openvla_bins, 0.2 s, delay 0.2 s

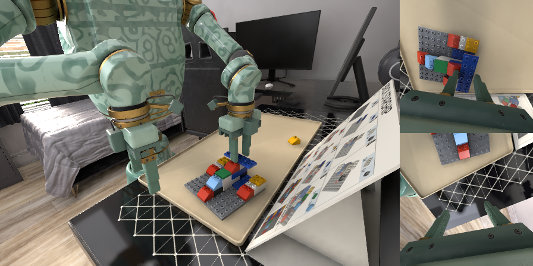R -114 88 398, 6 90 42, 60 31 -74, 80. L 112 59 536, 8 90 43, 80 -31 51, 35. Base. Camera 372, -7 -91 -42

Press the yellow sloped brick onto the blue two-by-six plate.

128 128 128 128 128 128 186 129 125 128 128 125 127 82 128 128 128
